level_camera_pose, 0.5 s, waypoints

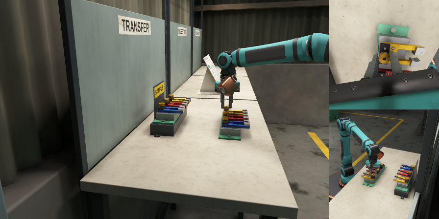R 298 327 1254, 0 100 0, 100 0 9, 27. Base. Camera 406, 0 26 97, 100 2 0
R575582563500600500600500509027 B500500500

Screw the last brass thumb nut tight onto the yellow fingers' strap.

R574582563501600500542499409000
